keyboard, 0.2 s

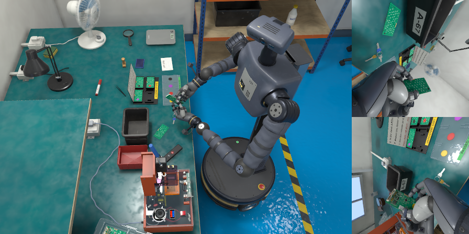R 0 1343 1107, -54 0 -84, -51 79 33, 20, tips 16 23 124, 15 72 125, 7 44 70, -10 41 61, -21 40 56. L -7 1347 1084, -43 -51 75, 49 -83 -28, 18, tips 17 -23 124, 16 -69 125, 7 -43 65, -9 -41 58, -21 -41 52. Base. Camera 1542, 0 81 59, 100 0 0

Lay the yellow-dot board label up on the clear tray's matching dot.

R> z12 thumb 0 -3 0 index 0 1 0 middle 0 -1 2 ring 0 0 2 little 0 0 1 L> x15 thumb 0 2 1 index 0 -2 1 middle 0 -1 -1 ring -1 -1 -1 little 0 -1 -1
